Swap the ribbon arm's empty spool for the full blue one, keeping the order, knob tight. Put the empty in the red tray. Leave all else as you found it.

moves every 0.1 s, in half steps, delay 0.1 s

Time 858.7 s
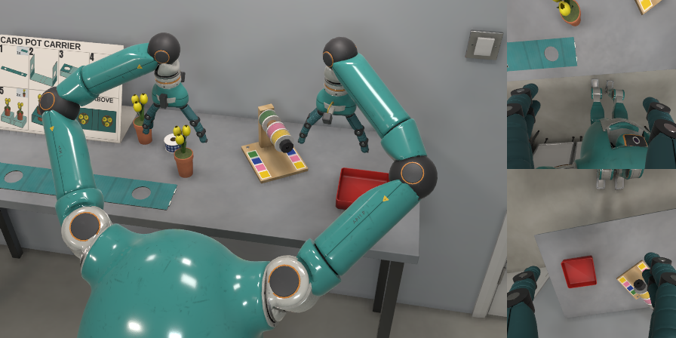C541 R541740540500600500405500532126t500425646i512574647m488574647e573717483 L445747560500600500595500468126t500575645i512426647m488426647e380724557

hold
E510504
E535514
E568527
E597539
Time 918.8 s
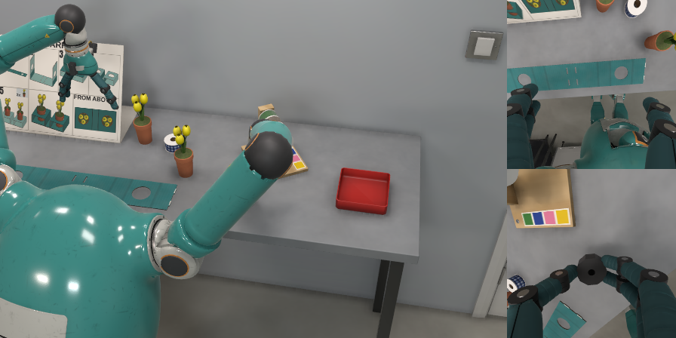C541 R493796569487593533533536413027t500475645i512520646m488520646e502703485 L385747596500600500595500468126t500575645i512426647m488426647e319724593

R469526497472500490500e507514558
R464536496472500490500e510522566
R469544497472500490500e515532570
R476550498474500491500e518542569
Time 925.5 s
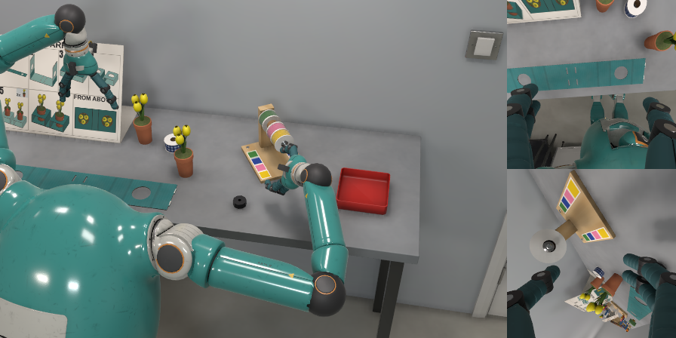C541 R510790574463550578464570438079t500451645i512547647m488547647e530776456 L385747596500600500595500468126t500575645i512426647m488426647e319723593

R520500514522510521500
R517498520523510522500
R516500521523510522500
R515500526522508521500
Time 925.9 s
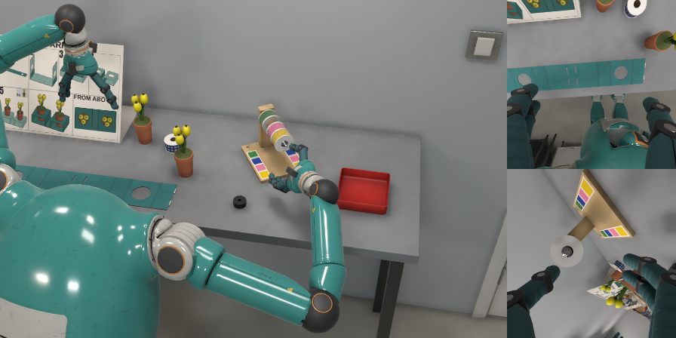C541 R515789578463530588448572453079t500451645i512547647m488547647e527788455 L385747596500600500595500468126t500575645i512426647m488426647e319723593

R511500530523508519500
R508500543526506516500
R503500552527502512500
R497500544518500507500
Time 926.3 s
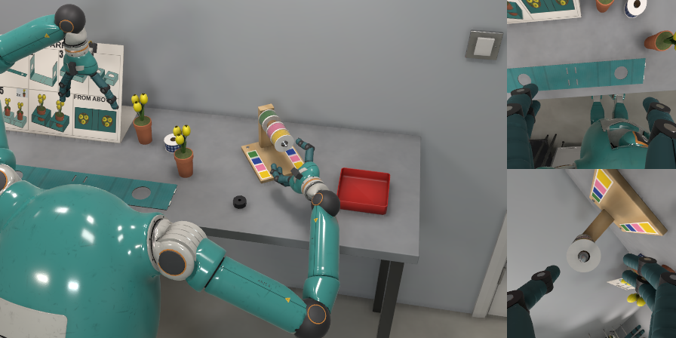C541 R517788585465509593436570469079t500451645i512547647m488547647e523803460 L385747596500600500595500468126t500575645i512426647m488426647e319723593

R491500532
R488498527
R488500527
R490500528
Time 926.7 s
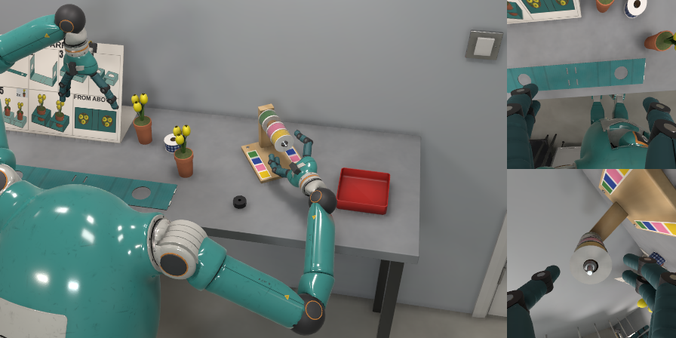C541 R516788594465500594434570475079t500451645i512547647m488547647e522809469 L385747596500600500595500468126t500575645i512426647m488426647e319723593

R491500526
R494500516
hold
hold
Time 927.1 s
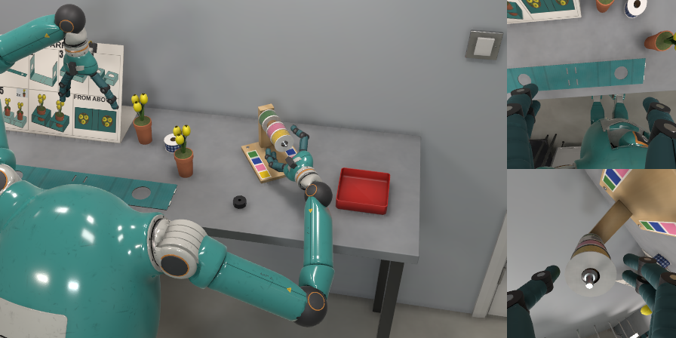C541 R514788599465500594434570475079t500451645i512547647m488547647e524808473 L385747596500600500595500468126t500575645i512426647m488426647e319723593

Rt500506500i500496500m500496500
Ri500495500m500495500
Rm500495500
Rt500505500i500495500m500495500
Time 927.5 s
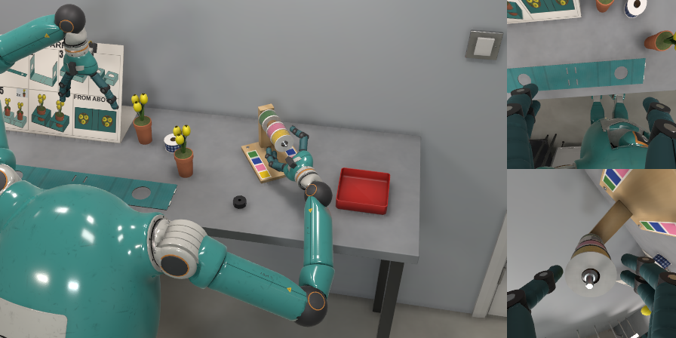C541 R514788599465500594434570475071t500456645i512544647m488544647e524808473 L385747596500600500595500468126t500575645i512426647m488426647e319723593

Rt500505500i500495500m500495500
Ri500495500m500495500
Rt500505500i500495500m500495500
Rt500505500i500495500m500495500
Rt500505500i500495500m500495500
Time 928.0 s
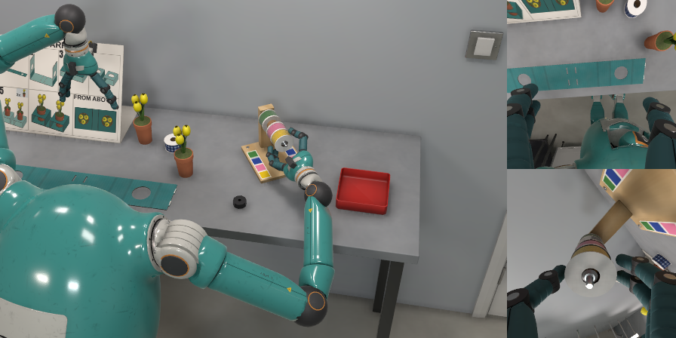C541 R514788599465500594434570475058t500462645i512538647m488537647e524808473 L385747596500600500595500468126t500575645i512426647m488426647e319723593

Rt500500501i500495500m500495500
Rt500499500i500495500m500495500
Ri500495500m500499500
Ri500495500m500501500
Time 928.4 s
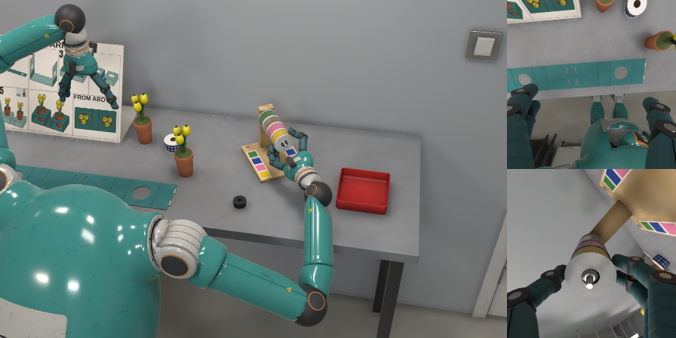C541 R514788599465500594434570475053t500462646i512532647m488533647e524808473 L385747596500600500595500468126t500575645i512426647m488426647e319723593

Rt500501500i500499500m500499500
Rt500507499i500496499m500495499
Rt500513498i500493498m500491498
Rt500515497i500490497m500489498
hold
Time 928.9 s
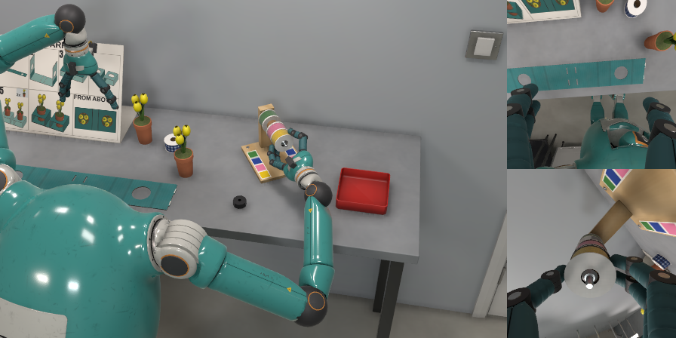C541 R514788599465500594434570475050t500464645i512531647m488532646e524808473 L385747596500600500595500468126t500575645i512426647m488426647e319723593

Rt500514497i500489497m500489498
Ri500489498
Re488522508
Re475544518
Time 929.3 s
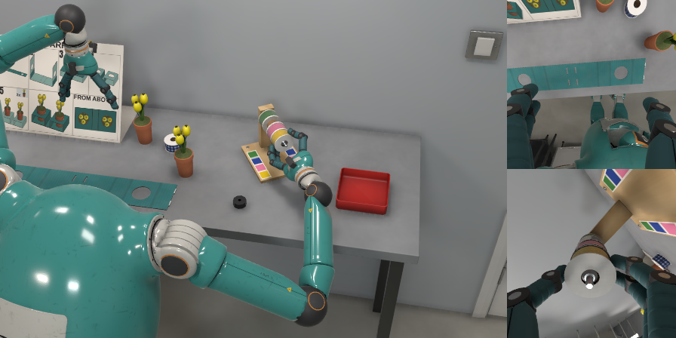C541 R514788599465500594434570475049t500464645i512531646m488532646e524808473 L385747596500600500595500468126t500575645i512426647m488426647e319723593

Re469552524 L500500500
Re466552529
Re462552533
R500498500e459550539
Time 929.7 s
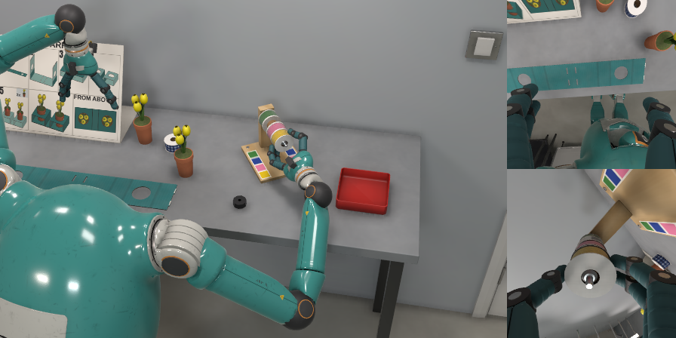C541 R514788599465500594433570475049t500464645i512531646m488532646e517818478 L385747596500600500595500468126t500575645i512426647m488426647e319723593

R500500497e459546539
R505500488
R509502476
R513502469501500498500
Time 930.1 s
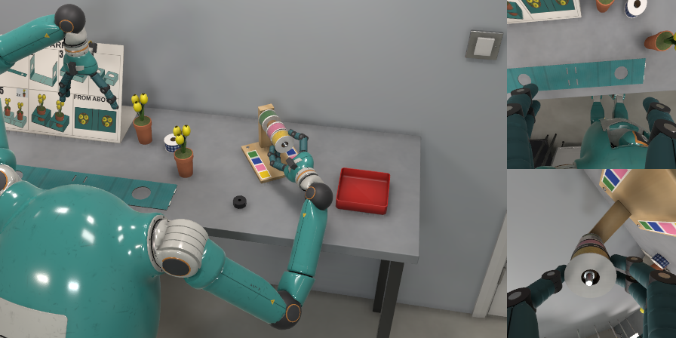C541 R514788597465500594433570475049t500464645i512531646m488532646e510827484 L385747596500600500595500468126t500575645i512426647m488426647e319724593

R512500471
R510500472
R510500472
R512500471
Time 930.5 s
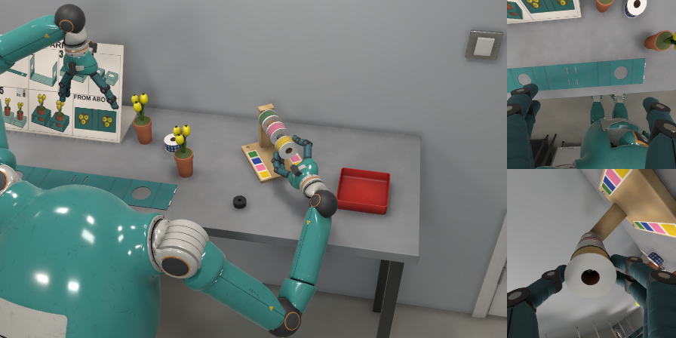C541 R517788590465500594434571475049t500464645i512531646m488532646e509827479 L385747596500600500595500468126t500575645i512426647m488426647e319724593

R510500472
R505498475496500499500
R496496476488500495500e511484478
R489496473481500492500
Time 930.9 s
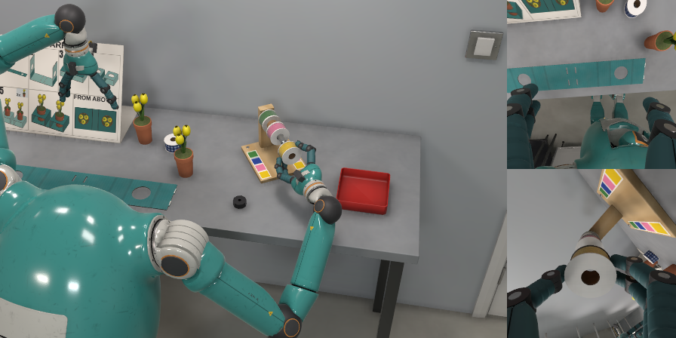C541 R518788585465503594434571473049t500464645i512531646m488532646e509826474 L385747596500600500595500468126t500575645i512426647m488426647e319724593

R486498467474500491500
R486498473472500490500
R489498483471500488500
R488498490471500488500
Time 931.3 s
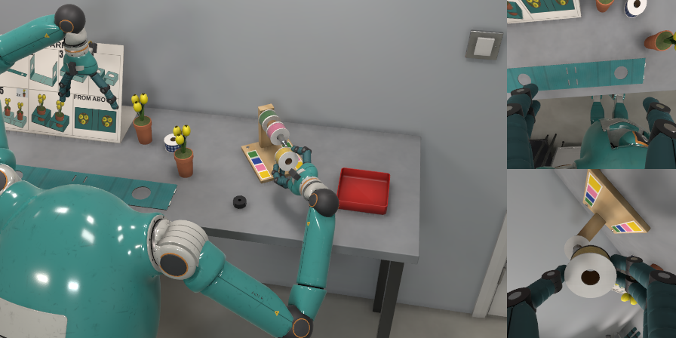C541 R516788578466523591440569460049t500464645i512531646m488532646e515818467 L385747596500600500595500468126t500575645i512426647m488426647e319723593

R484498492471498488500
R478500492469498490500
R474500497471500491500
R470500501472500490500
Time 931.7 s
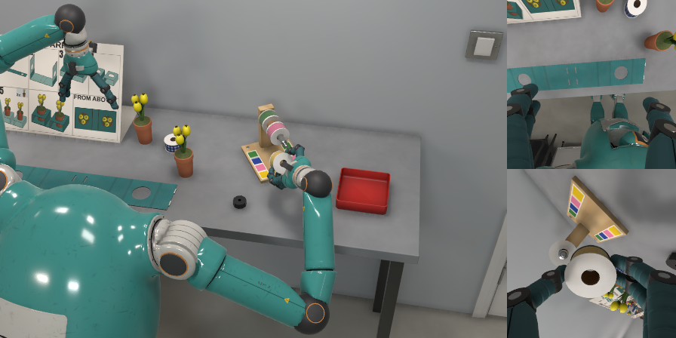C541 R512788577468543584445564446049t500464645i512531646m488532646e524804465 L385747596500600500595500468126t500575645i512426647m488426647e319723593

R466502503471500488500
R462504505471500488500
R461504506472500490500e523436541
R460504508472500490500
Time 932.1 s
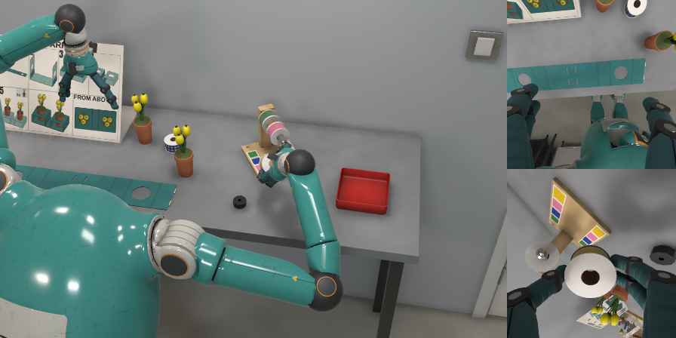C541 R505790577473563573449555433049t500464645i512531646m488532646e531789470 L385747596500600500595500468126t500575645i512426647m488426647e319723593

R457506508471498488500
R460506508472498490500
R461506509474500491500
R464508509475500492500e502458567
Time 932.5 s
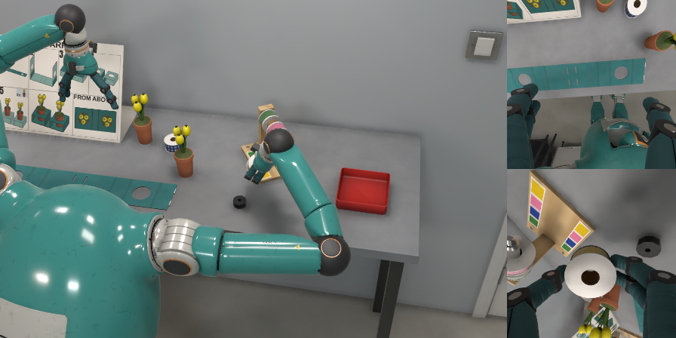C541 R495791579479581555454542422049t500464645i512531646m488532646e535771480 L385747596500600500595500468126t500575645i512426647m488426647e319723593

R465510510476500491500
R463512513474500491500
R460510516472500490500
R456514518472500490500
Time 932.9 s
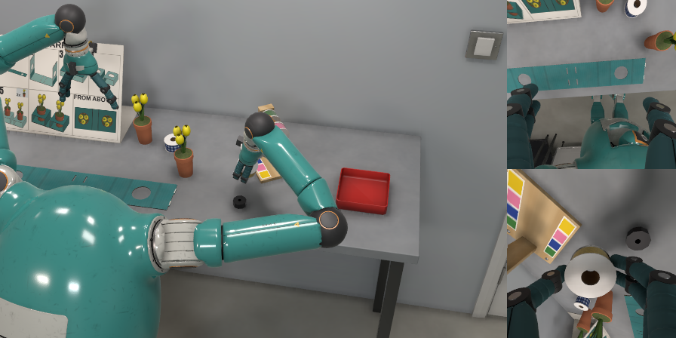C541 R488794580485591538456529415049t500464645i512530646m488532646e535767496 L385746596500600500595500468126t500575645i512426647m488426647e320724593

R455516520472498490500
R454520527471498488500e461504603
R452530536471500488500e456490599
R455542538473500488500e457480586
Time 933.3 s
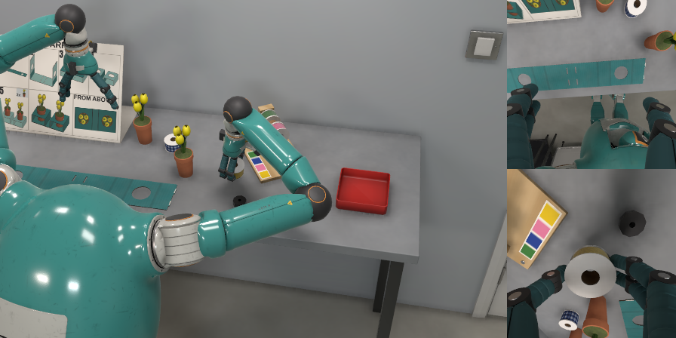C541 R478798585493598517459513410049t500464645i512530646m488532646e528770520 L385746596500600500595500468126t500575645i512426647m488426647e319723593

R469558531473500488500e462484567
R481550523481500492500e471488544
R492542509
R499528502
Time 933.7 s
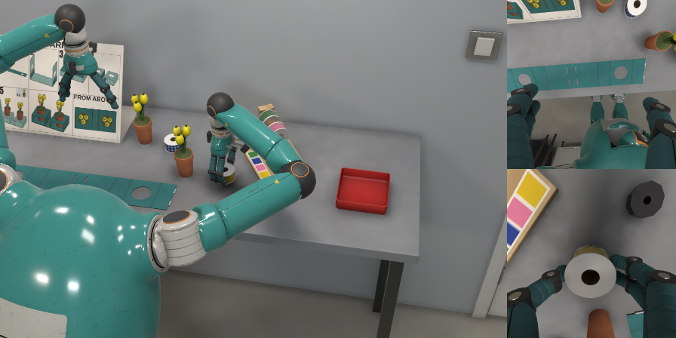C541 R472809591500600500459500409049t500464645i512530646m488532646e520766535 L385746596500600500595500468126t500575645i512426647m488426647e319723593

R501512498500500500500
R498502499
hold
hold
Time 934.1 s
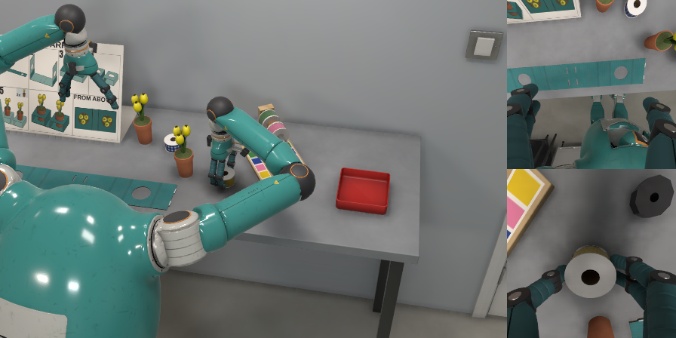C541 R472812591500600500459500409049t500464645i512530646m488532646e520768535 L385747596500600500595500468126t500575645i512426647m488426647e319723593

R500500500
R500502500
R500504500
R498504499
R498504499
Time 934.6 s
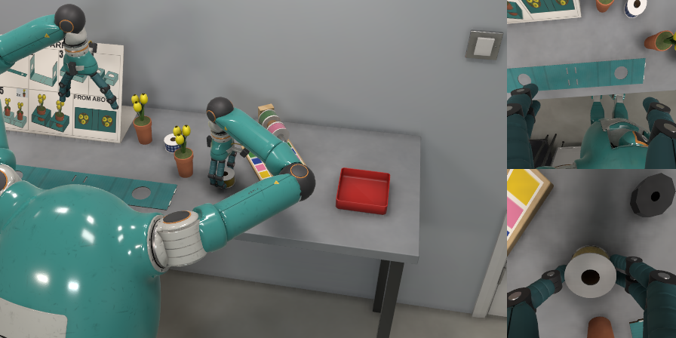C541 R472812591500600500459500409049t500464645i512530646m488532646e520768535 L385747596500600500595500468126t500575645i512426647m488426647e319723593

R500504500
R500504500
R500504500
R500504500
R500500500
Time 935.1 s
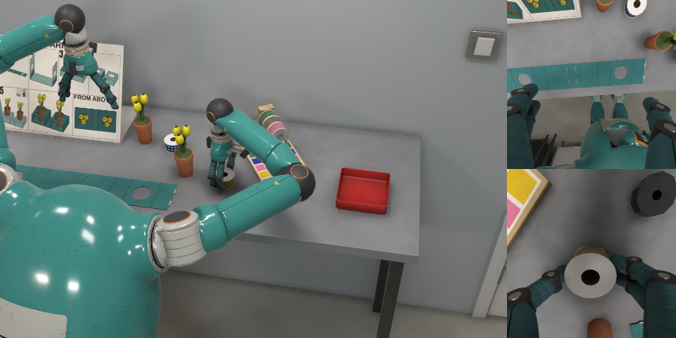C541 R472813591500600500459500409049t500465645i512530646m488532646e520768535 L385746596500600500595500468126t500575645i512426647m488426647e319723593

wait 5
Rt500509499i500493499m500493499
Rt500502500i500498500m500498500
Rt500499500i500501500m500501500
Rt500498500i500502500m500502500
Rt500497500i500504500m500504500
Rt500495500i500507500m500506500
Rt500487500i500515500m500514500
Rt500491500m500512500
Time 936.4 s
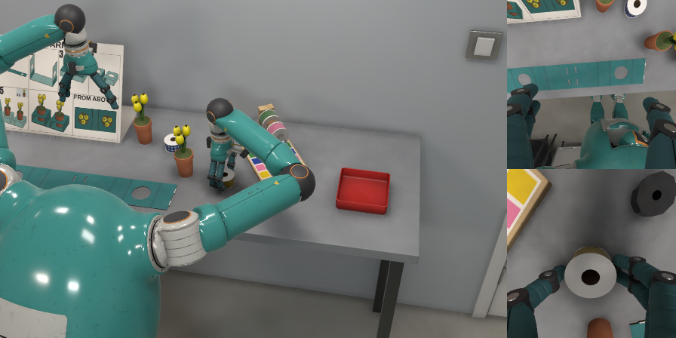C541 R472813591500600500459500409060t500459645i512536647m488537647e520768535 L385747596500600500595500468126t500575645i512426647m488426647e319723593

hold
hold
hold
hold
R500466500502500501500
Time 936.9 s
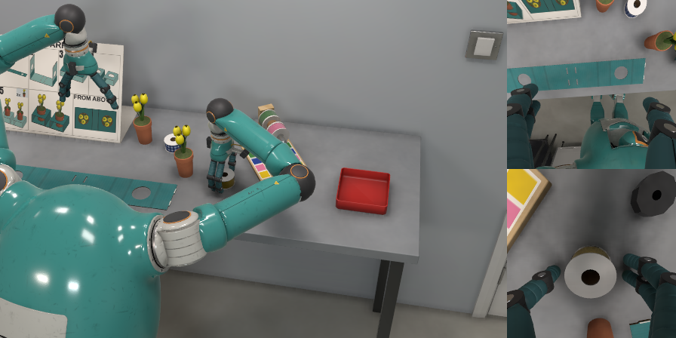C541 R472813591500600500459500409078t500452645i512547647m488547647e520768535 L385747596500600500595500468126t500575645i512426647m488426647e319723593

R501434496506500502500e509450489
R514430483516500506500
R531442469525500511500
R545454462529500512500
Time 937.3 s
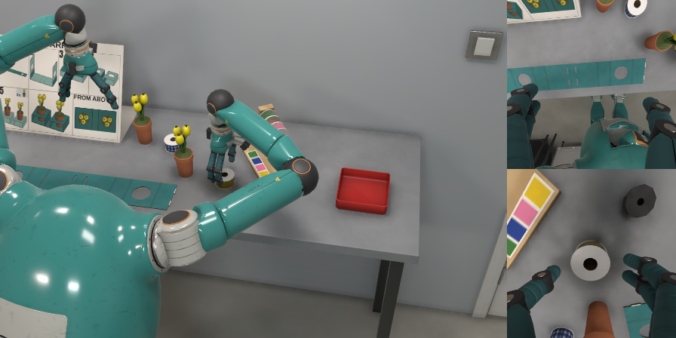C541 R472804590499600504459503409078t500452645i512548647m488547646e522761531 L385747596500600500595500468126t500575645i512426647m488426647e319724593

R549466463529500512500
R546476470528500513500
R542482481528500513500
R543488486529500512500
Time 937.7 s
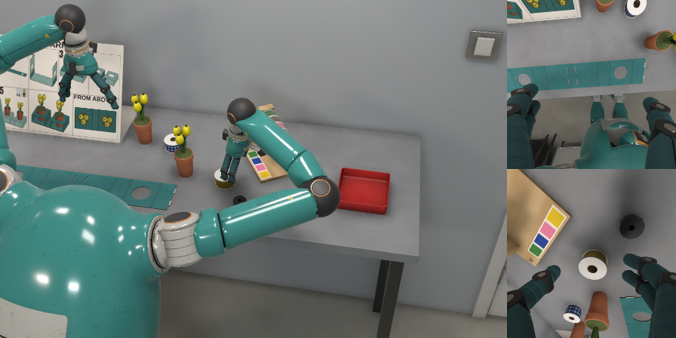C541 R482794582489595528458521412078t500452645i512548647m488547646e532756508 L385747596500600500595500468126t500575645i512426647m488426647e319724593

R543490486528500510500
R543490486528500510500
R543490489529500512500
R542492491529498512500
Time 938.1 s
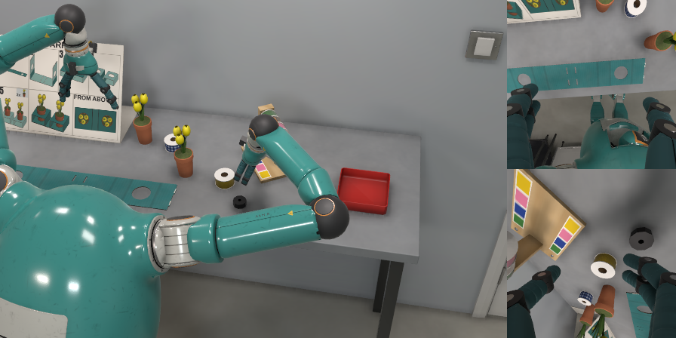C541 R491792580482586548455536418078t500452645i512548647m488547646e533747484 L385747596500600500595500468126t500575645i512426647m488426647e319724593

R542494491529498512500
R540494492531500513500
R541494495531502513500
R541494498531500510500
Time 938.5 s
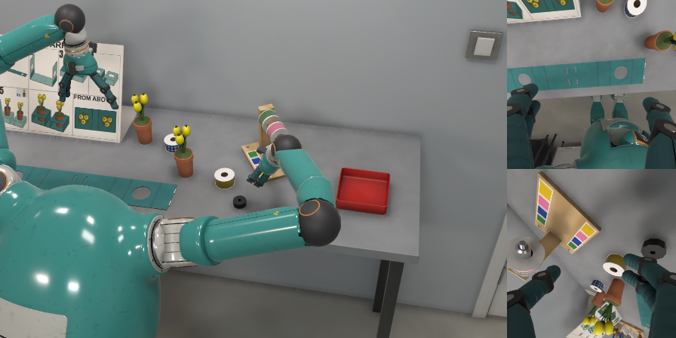C541 R500790578474572565452549427078t500452645i512548647m488547646e525733467 L385747596500600500595500468126t500575645i512426647m488426647e319724593

R540496499531500510500
R537496500529500512500
R534496503529500512500
R530498504531500510500
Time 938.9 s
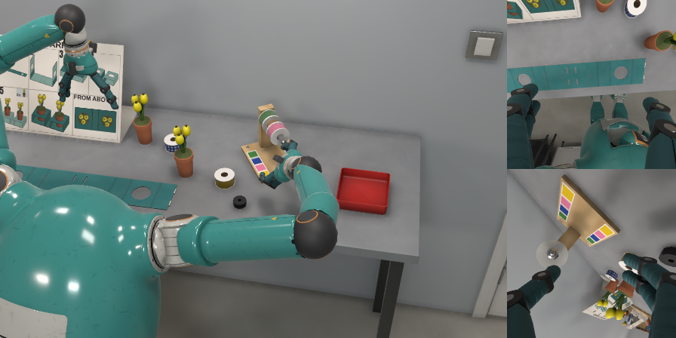C541 R509788578470553579447560440078t500452645i512548647m488547646e524735460 L385747596500600500595500468126t500575645i512426647m488426647e319724593

R526502506531500510500
R521502510529500512500
R515504513528498510500
R509504518528498510500
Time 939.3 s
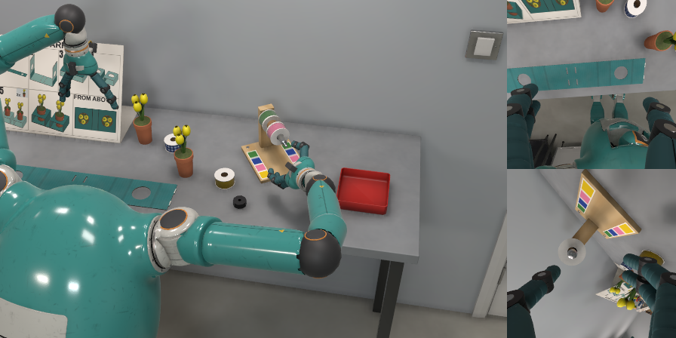C541 R515787580467531589441567455078t500452645i512548647m488547646e526745457 L385747596500600500595500468126t500575645i512426647m488426647e319724593

R505504525529500512500e517524530
R503504537529500512500
R507504548529500509500e521468590
R501506555519502505500
